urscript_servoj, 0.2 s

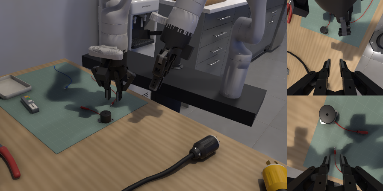R joints 35 61 -13 37 12 83 -25, 586 90 35, 0 0 -100, 31 -95 0, 25. L joints 14 20 8 102 -15 38 82, 570 226 114, 34 -15 -93, -93 -21 -30, 24. Camera 1126 512 418, -75 -44 -49, -54 84 7
servoj([0.6060, 1.0564, -0.2350, 0.6534, 0.2048, 1.4507, -0.4375]) # right
rq_move(182) # right
servoj([0.2399, 0.3479, 0.1353, 1.7871, -0.2539, 0.6628, 1.4398]) # left
rq_move(184) # left

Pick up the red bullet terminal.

servoj([0.6054, 1.0594, -0.2342, 0.6742, 0.2052, 1.4251, -0.4408]) # right
servoj([0.2366, 0.3487, 0.1311, 1.7858, -0.2560, 0.6643, 1.4493]) # left
